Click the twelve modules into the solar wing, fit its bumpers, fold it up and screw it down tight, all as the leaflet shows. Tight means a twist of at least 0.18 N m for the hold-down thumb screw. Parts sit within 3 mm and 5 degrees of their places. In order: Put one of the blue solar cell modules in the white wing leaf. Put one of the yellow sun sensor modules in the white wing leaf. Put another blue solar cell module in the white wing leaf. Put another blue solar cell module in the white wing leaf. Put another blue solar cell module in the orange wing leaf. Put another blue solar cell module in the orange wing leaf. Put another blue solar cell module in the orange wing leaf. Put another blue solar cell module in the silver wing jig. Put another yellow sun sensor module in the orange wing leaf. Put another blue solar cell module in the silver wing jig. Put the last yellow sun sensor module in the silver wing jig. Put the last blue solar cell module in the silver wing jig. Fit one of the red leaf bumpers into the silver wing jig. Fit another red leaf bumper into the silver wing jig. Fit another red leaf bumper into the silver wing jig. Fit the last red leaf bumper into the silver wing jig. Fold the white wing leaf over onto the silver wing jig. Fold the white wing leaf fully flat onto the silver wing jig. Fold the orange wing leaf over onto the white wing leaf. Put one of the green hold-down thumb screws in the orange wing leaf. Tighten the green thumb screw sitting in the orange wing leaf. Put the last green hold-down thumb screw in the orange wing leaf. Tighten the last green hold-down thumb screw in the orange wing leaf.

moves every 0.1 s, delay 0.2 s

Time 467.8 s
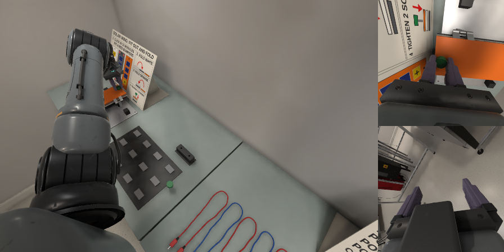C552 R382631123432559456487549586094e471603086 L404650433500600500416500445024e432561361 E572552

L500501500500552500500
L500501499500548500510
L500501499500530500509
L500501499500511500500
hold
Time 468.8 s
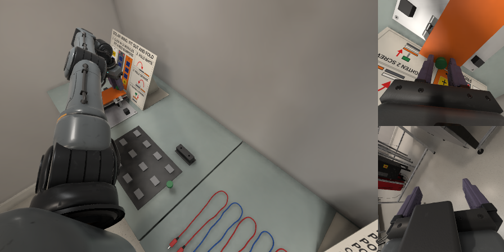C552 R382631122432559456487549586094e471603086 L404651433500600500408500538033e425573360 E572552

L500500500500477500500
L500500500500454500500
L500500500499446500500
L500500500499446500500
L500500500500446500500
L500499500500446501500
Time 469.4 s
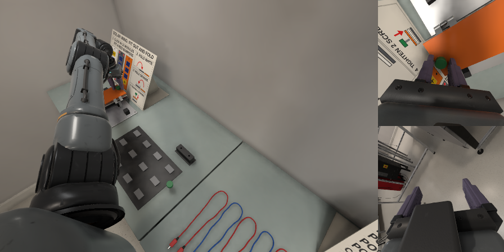C552 R382631123432559456487549586094e471603086 L404651433500600500401500484033e428568361 E572552

L500499501500446501500
L500500501500446500500
L500500500500447500500
L500500499500447501500
L500499500500446501500
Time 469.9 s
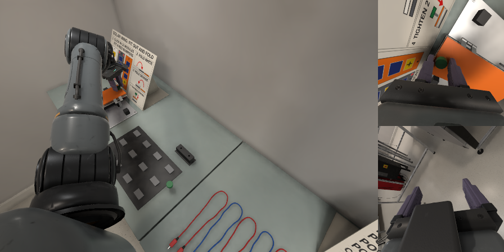C552 R382631123432559456487549586094e471603086 L404651433501600500463500407033e431559361 E571552

L500500500500446500500
L500500500500447500500
L500500500500447501500
L500500500500446501500
L500500501500446500500
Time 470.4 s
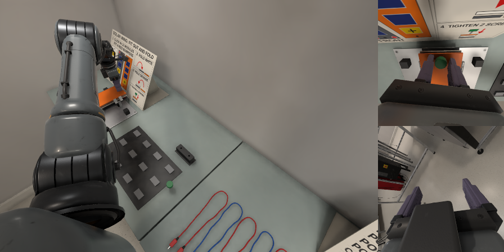C552 R382631123432559456487549586094e471603086 L404651433501600500560499420033e430553359 E571552

L500500500500446500500
L500500500500446501500
L500500500500447501500
L500500500500447500500
L500500500500446500500
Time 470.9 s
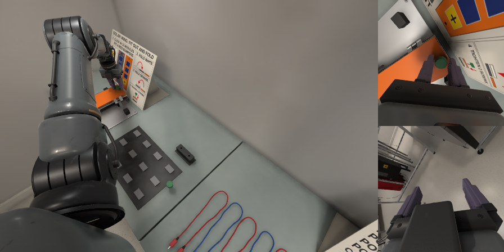C552 R382631122432559456487549586094e471603086 L404651433500600500599500511033e427551358 E572552

L500500500499446501500
L500500500499447501500
L500500500500447500500
L500500500500446500500
L499500500500446500500
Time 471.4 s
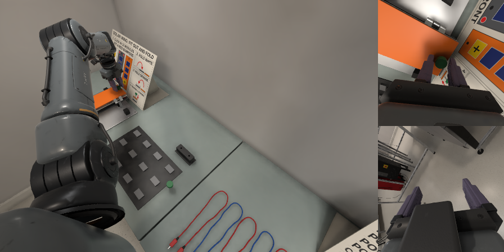C552 R382631123432559456487549586094e471603086 L404651433500600500542500591033e424554357 E572552

L500501500499447501500
L500500500499450500500
L500500500500469500500
hold
hold
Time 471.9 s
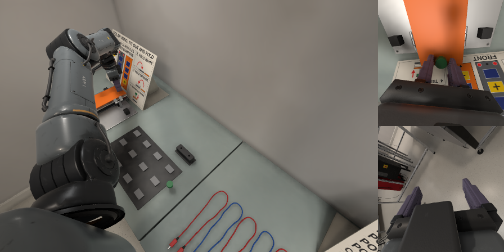C552 R382631123432559456487549586094e471603086 L404651433501600500446500584033e423561358 E572552

L500500500500500500483
hold
L500500500
hold
hold
hold
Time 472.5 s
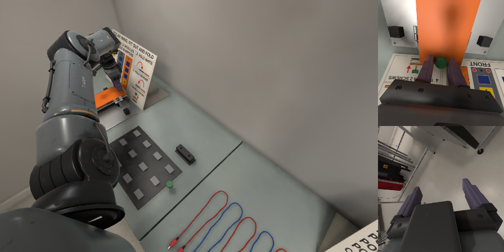C552 R382631123432559456487549586094e471603086 L404651433500600500438500579028e423562358 E572552

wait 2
L500500500500504500500
L500500500500523500500
L500500500500543500500
L500500500500553500500
L500500500500554500500
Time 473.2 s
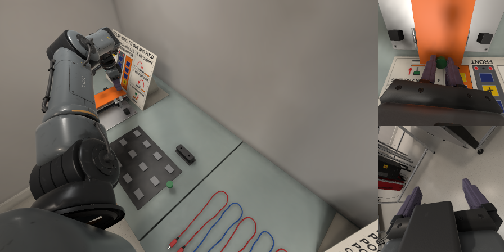C552 R382631123432559456487549586094e471603086 L404651433500600500451500587024e423561358 E572552

L500500500500554500500
L500500500500554500500
L500500500500554500500
L500500500500553500500
L500500500500553500500
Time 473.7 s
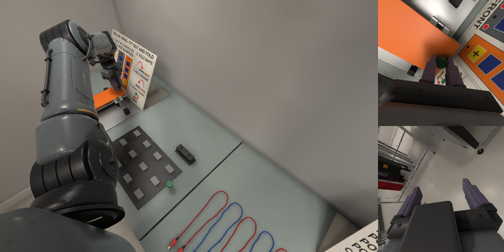C552 R382631122432559456487549586094e471603086 L404651433500600500539500592024e424554357 E572552

L500500500500554500500
L500500500500554500500
L500500500500554500500
L500500500500554499500
L500500500500553499500
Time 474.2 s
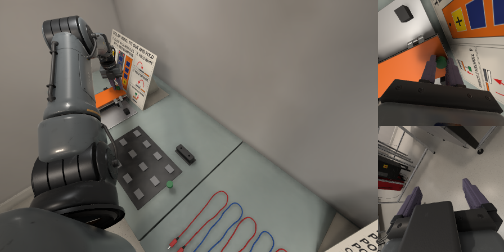C552 R382631123432559456487549586094e471603086 L404651433500600500599500514024e428551358 E572552

L500500500500553500500
L500500500500554500500
L500500500500554499500
L500500500500554499500
L500500500500554500500
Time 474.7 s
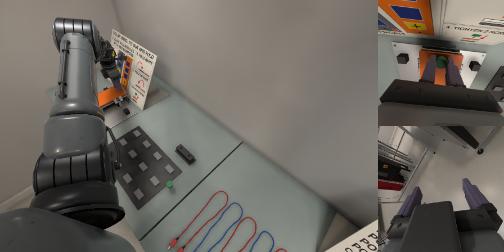C552 R382631123432559456487549586094e471603086 L404651433500600500555500416024e431553359 E572552

L500500500500553500500
L500500500500553500500
L500500500500554500500
L500500500500554500500
L500500500500554500500
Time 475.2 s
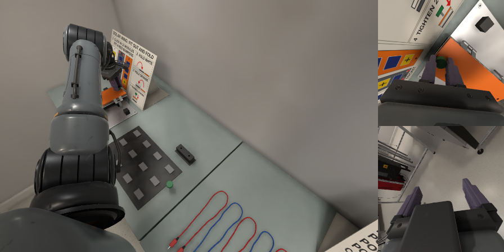C552 R382631123432559456487549586094e471603086 L404651433500600500457500410024e432558361 E572552

L500500500500554500500
L500500500500554500500
L500500500500554500500
L500500500500550500510
L500500500500531500509
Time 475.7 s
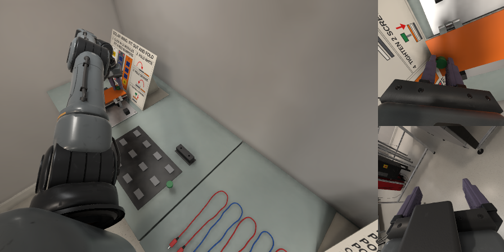C552 R382631123432559456487549586094e471603086 L404651433500600500402500480024e429568361 E572552

hold
hold
hold
hold
hold
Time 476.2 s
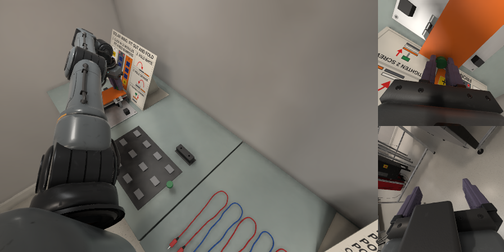C552 R382631123432559456487549586094e471603086 L404651433500600500407500538024e425572360 E572552

hold
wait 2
L500500500500477500500
L500500500500455500500
L500500500500447500500
L500500500500446500500
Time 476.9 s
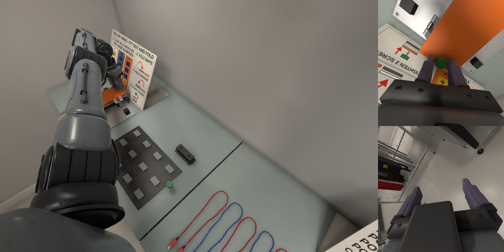C552 R382631122432559456487549586094e471603086 L404651433500600500403500524033e426571360 E572552

L500500500500446500500
L500500500500446500500
L500500500500446500500
L500500500500446500500
L500499500500446500500
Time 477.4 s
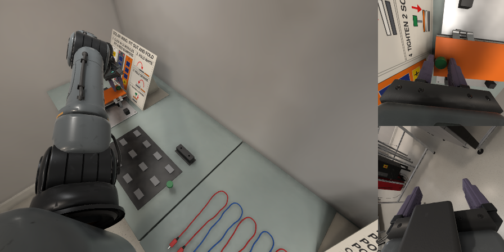C552 R382631123432559456487549586094e471603086 L404651433500600500429500430033e431562361 E572552

L500499500500447500500
L500500500500447501500
L500500500499446501500
L500500500500446500500
L500500500500446500500
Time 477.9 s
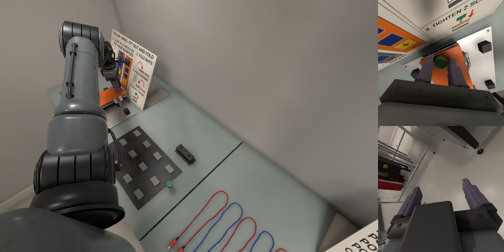C552 R382631123432559456487549586094e471603086 L404651433500600500523500403033e432555360 E572552

L500500500500447501500
L500500500500447501500
L500500501500446500500
L500500501500446500500
L500500500500447501500
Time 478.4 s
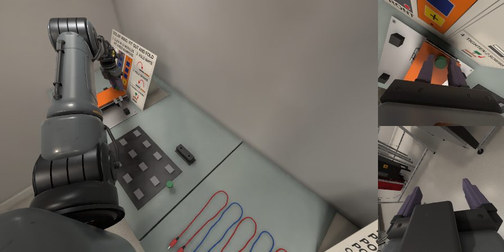C552 R382631123432559456487549586094e471603086 L404651433500600500595500470033e429552358 E572552

L500500500500447501500
L500500500500446500500
L500500500500446500500
L499500500499447500500
L500500500499447500500
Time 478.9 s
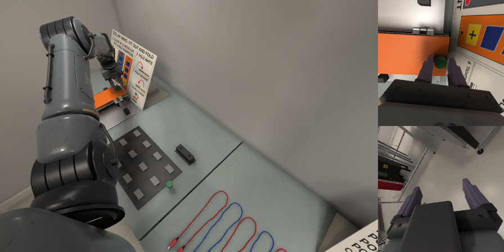C552 R382631123432559456487549586094e471603086 L404651433501600500575499566033e425553357 E571552

L501500500500446501500
L500500500500446501500
L500500500499447500500
L500500500499451500500e502511503
L500501499500469500500
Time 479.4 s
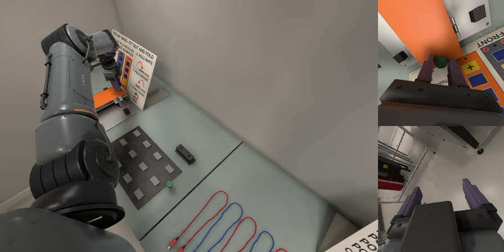C552 R382631123432559456487549586094e471603086 L404651433500600500482500598033e423558358 E571552

L500500499500489500500
hold
L499500500500500500483
hold
L500500500
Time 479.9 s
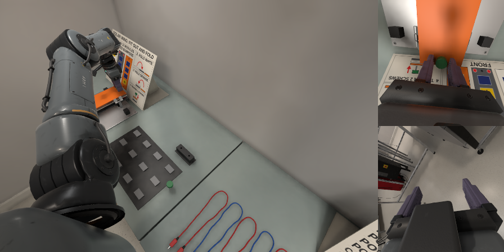C552 R382631123432559456487549586094e471603086 L404651433500600500438500579033e423561358 E572552

hold
hold
hold
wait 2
L500500500500504500490
L500500500500523500500
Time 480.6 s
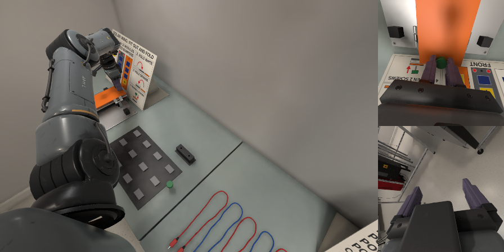C552 R382631123432559456487549586094e471603086 L404651433500600500438500579024e423561358 E572552

L500500500500544500500
L500500500500553500500
L500500500500554500500
L500500500500553500500
L500500500500553500500
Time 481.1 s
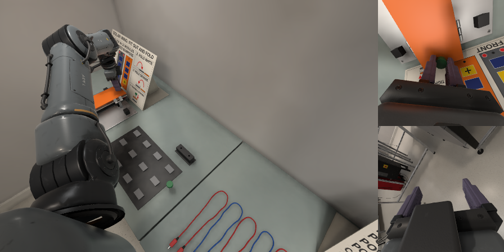C552 R382631123432559456487549586094e471603086 L404651433500600500489500599024e423557358 E571552

L500500500500554500500
L500500500501554500500
L500500500500554499500
L500500500500554499500
L500500500501554499500
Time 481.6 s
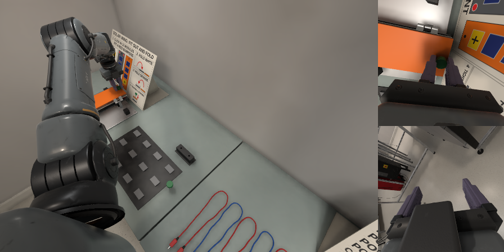C552 R382631123432559456487549586094e471603086 L404651433500600500579500561024e426552357 E571552

L500500500501554499500
L500500500500553499500
L500500500500553499500
L500500500500554499500
L500500500500554499500
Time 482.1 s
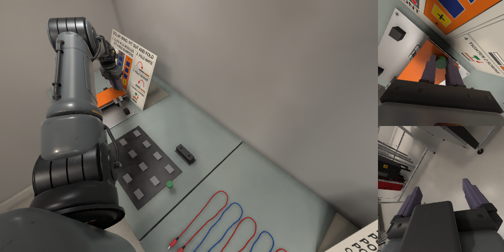C552 R382631123432559456487549586094e471603086 L404651433500600500593500464024e429552358 E571552

L500500500500553499500
L500500500500554500500
L500500500500554500500
L500500500500554500500
L500500500500554500500
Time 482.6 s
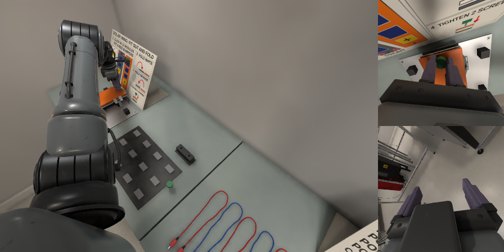C552 R382631123432559456487549586094e471603086 L404651433500600500517500401024e432555360 E572552

L500500500500554500500
L500500500500554500500
L500500500500553500500
L500500500500553500500
L500500500500554500500
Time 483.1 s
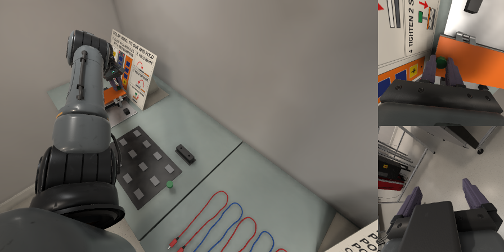C552 R382631123432559456487549586094e471603086 L404651433500600500424500435024e431563361 E572552

L500500500500554500500
L500500500500550500510
L500500500500531500509
L500500500500511500500
hold
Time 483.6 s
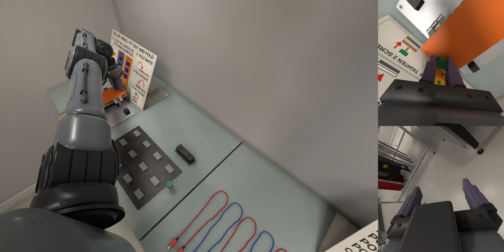C552 R382631122432559456487549586094e471603086 L404651433500600500404500529024e425572360 E572552

hold
hold
hold
hold
L500500500500477500500
L500500500500454500500
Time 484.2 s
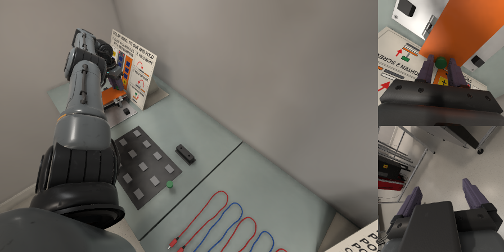C552 R382631123432559456487549586094e471603086 L404651433500600500408500538033e425573360 E572552

L500500500500446500500
L500500500500446500500
L500500500500446500500
L500500500500446500500
L500499500500446500500
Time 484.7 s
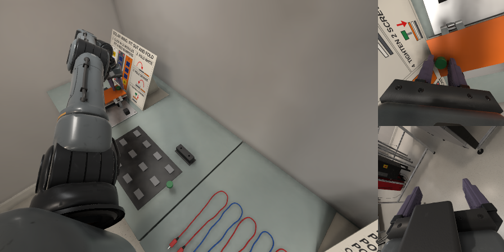C552 R382631123432559456487549586094e471603086 L404651433500600500407500464033e429566361 E571552

L500499500500447500500
L500500500500446500500
L500500500500446500500
L500500500499447501500
L500500500499447501500
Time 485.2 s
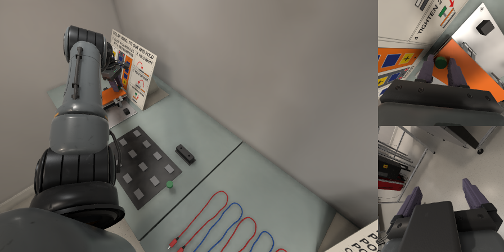C552 R382631123432559456487549586094e471603086 L404651433501600500472500404033e432558360 E572552

L500499500500446500500
L500499500501446500500
L500501500500446501500
L500500501500447501500
L500500500500447500500
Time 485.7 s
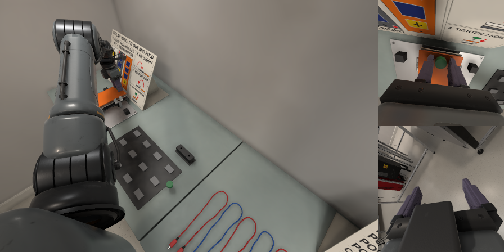C552 R382631123432559456487549586094e471603086 L404651433501600500575499434033e430553359 E571552

L500499500500446500500
L500500500499446500500
L500500500499447501500
L500501500500447501500
L500500500500446501500
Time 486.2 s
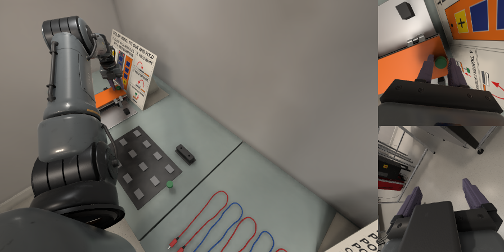C552 R382631122432559456487549586094e471603086 L404651433501600500595499531033e427552358 E572552

L500500500500446500500
L500500500500446500500
L500500500499447500500
L500500500499447500500
L500500500500446501500
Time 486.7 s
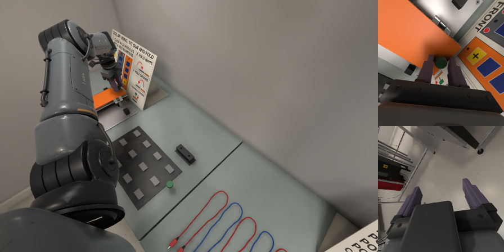C552 R382631123432559456487549586094e471603086 L404651433501600500523500597033e423555357 E572552

L500500500500450501500
L500501500499469500500
hold
L500500500500499500500
L500500500500500500484
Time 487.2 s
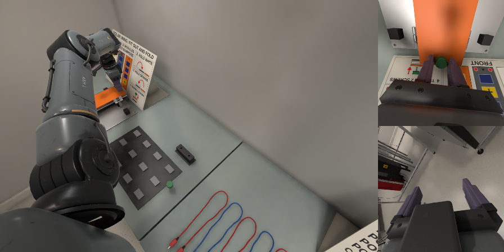C552 R382631123432559456487549586094e471603086 L404651433500600500439500579033e423562358 E572552

hold
L500500499500501500500
hold
hold
hold
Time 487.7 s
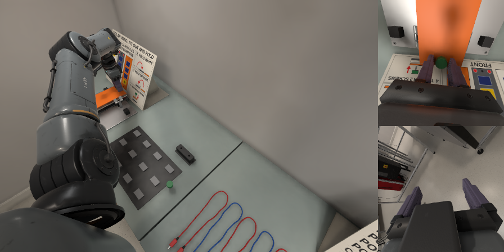C552 R382631123432559456487549586094e471603086 L404651433500600500438501579033e423562358 E572552

hold
hold
L501500500500504500500
L500500500500523500490
L500500500500543500500
L500500500500552500500
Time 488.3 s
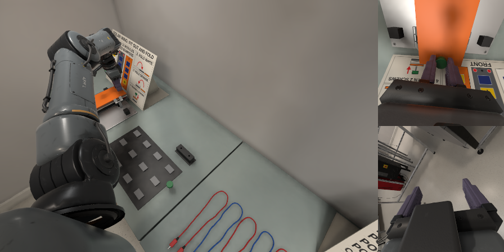C552 R382631123432559456487549586094e471603086 L404651433500600500440500580024e423562358 E571552

L500500500500554500500
L500500500500554500500
L500500500500554500500
L500500500500553500500
L500500500500553500500
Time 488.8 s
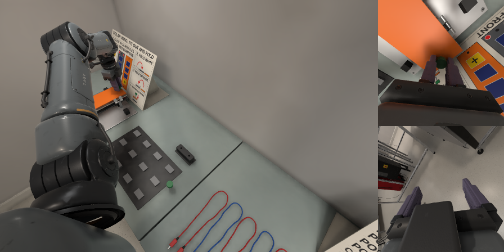C552 R382631122432559456487549586094e471603086 L404651433500600500529500596024e424555357 E572552

L500500500500554499500
L500500500500554499500
L500500500500554499500
L500500500500554499500
L500500500500553499500
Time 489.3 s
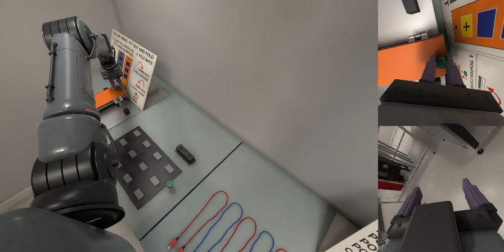C552 R382631123432559456487549586094e471603086 L404651433500600500597500524024e427552358 E572552

L500500500500553499500
L500500500500554499500
L500500500500554499500
L500500500500554499500
L500500500500554499500
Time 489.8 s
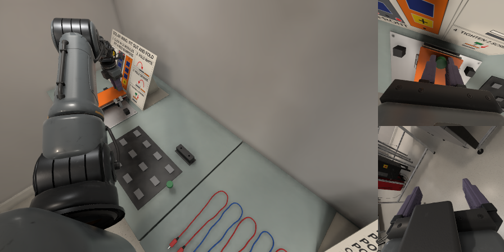C552 R382631123432559456487549586094e471603086 L404651433500600500571500429024e430552359 E572552

L500500500500553500500
L500500500500553500500
L500500500500554500500
L500500500500554500500
L500500500500554500500
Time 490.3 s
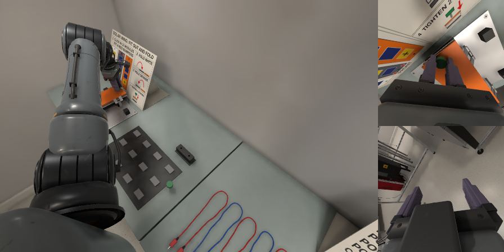C552 R382631123432559456487549586094e471603086 L404651433500600500487500401024e432557360 E572552

L500500500500554500500e492521499
L500500500500553500500
L500500500500553500500
L500500500500554500500
L500500500500551500510
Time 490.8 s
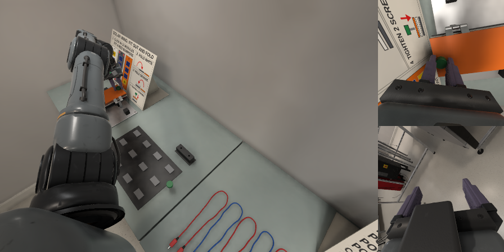C552 R382631122432559456487549586094e471603086 L404651433500600500408500461024e429567361 E572552

L500500500500531500509
L500500500500510500500
hold
hold
hold
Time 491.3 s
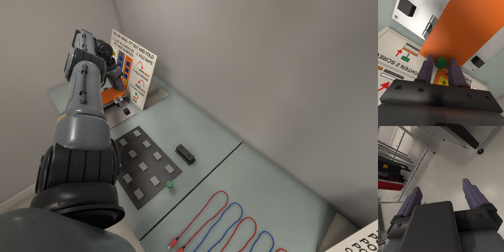C552 R382631122432559456487549586094e471603086 L404651433500600500407500538034e424573359 E572552

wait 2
L500500500500477500500
L500500500500454500500
L500500500500447500500
L500500500500446500500
L500500500500446500500
